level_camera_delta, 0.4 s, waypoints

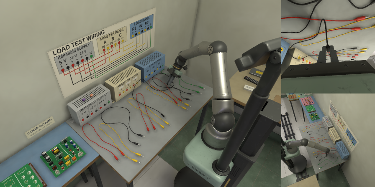R 205 961 1176, -42 86 -28, 55 0 -83, 11. Base. Camera 1868, -1 67 74, 100 1 0

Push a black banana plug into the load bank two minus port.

R489511600500583499489 B500500500
